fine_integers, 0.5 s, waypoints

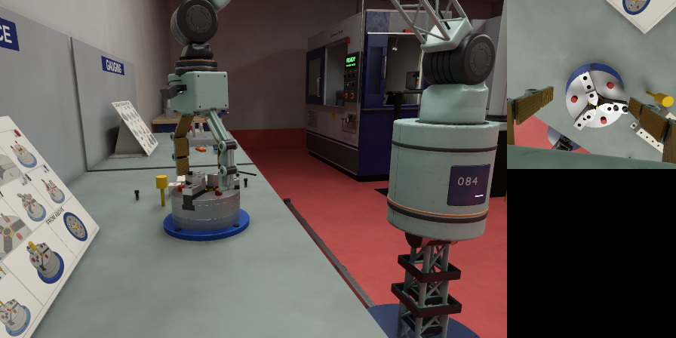R 213 -756 108, 0 1 -100, -86 -50 0, 176. Camera 977 -756 307, -96 15 -22, 15 99 -1
21325,-75590,10763,-27185,15609,96,17600

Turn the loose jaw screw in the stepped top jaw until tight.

20360,-72836,10795,-27199,15675,-18,17600
